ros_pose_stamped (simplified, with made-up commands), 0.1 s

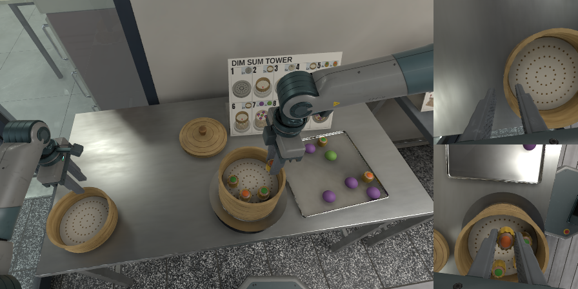R 459 107 220, 0 0 -100, -99 -14 0, 28. L 464 700 96, 0 0 -100, -99 -16 0, 34. Base. Camera 122 256 802, 57 1 -82, 0 -100 -1
right_pose: {position: {x: 0.4590, y: 0.1071, z: 0.2200}, orientation: {x: -0.755, y: 0.656, z: 0.001, w: 0.001}}
right_gripper: {position: 0.0282}
left_pose: {position: {x: 0.4641, y: 0.6997, z: 0.0964}, orientation: {x: 0.761, y: -0.648, z: -0.001, w: 0.002}}
left_gripper: {position: 0.0342}
base: {forward: 0.0000, left: 0.0000, turn_left: 0.000}

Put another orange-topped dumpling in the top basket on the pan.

right_pose: {position: {x: 0.4591, y: 0.1079, z: 0.2061}, orientation: {x: -0.755, y: 0.656, z: 0.000, w: 0.000}}
right_gripper: {position: 0.0269}
left_pose: {position: {x: 0.4641, y: 0.6999, z: 0.0960}, orientation: {x: 0.761, y: -0.648, z: -0.001, w: 0.002}}
base: {forward: -0.0001, left: 0.0002, turn_left: 0.000}
